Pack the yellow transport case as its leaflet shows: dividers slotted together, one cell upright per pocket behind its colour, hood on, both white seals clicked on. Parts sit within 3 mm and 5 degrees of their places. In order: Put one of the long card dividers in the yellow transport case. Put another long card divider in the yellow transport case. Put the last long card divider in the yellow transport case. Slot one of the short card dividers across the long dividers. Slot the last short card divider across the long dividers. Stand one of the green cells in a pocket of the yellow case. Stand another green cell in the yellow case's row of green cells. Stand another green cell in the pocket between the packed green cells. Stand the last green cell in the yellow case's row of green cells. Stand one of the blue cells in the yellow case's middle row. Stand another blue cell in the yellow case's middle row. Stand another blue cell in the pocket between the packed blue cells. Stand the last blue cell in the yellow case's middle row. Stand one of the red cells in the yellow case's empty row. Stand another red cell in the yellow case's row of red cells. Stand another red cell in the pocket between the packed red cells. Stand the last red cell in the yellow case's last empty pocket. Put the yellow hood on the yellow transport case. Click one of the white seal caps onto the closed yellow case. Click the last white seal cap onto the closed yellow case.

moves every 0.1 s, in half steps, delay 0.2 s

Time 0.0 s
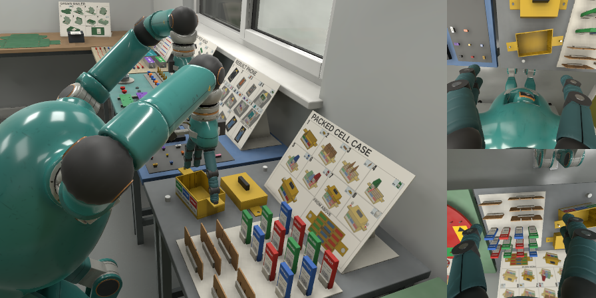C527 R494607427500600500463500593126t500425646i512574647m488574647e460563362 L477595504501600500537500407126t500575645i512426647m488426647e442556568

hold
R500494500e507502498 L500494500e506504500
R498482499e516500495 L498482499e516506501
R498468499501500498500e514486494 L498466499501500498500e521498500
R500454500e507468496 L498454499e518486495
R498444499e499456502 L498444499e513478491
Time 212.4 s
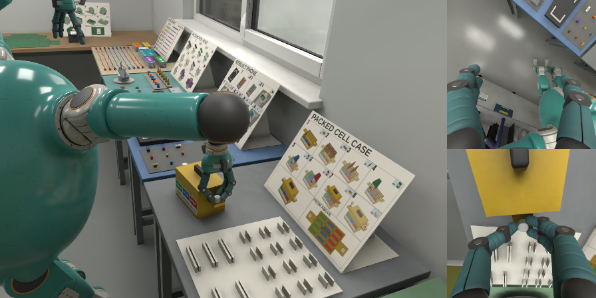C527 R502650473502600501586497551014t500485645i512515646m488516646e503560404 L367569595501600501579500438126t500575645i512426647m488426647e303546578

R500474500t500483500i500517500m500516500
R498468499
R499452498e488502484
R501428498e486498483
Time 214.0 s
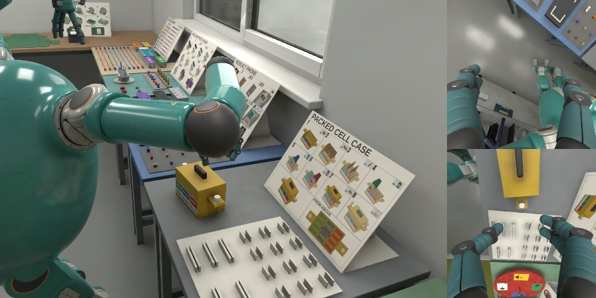C527 R502618472503600501586497550059t500461645i512537646m488538647e498563396 L367569595501600501579500438126t500575645i512426647m488426647e302546578

hold
hold
hold
hold
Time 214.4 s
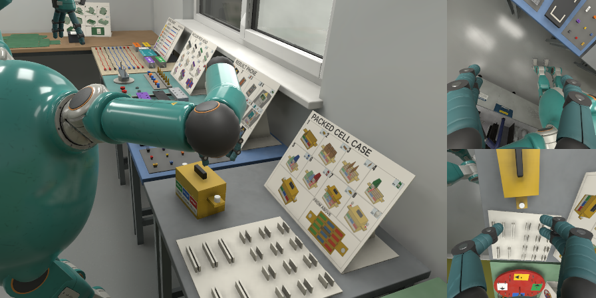C527 R502618472503600501586497550059t500461645i512537646m488538647e498563396 L367569595501600501579500438126t500575645i512426647m488426647e302546578

done
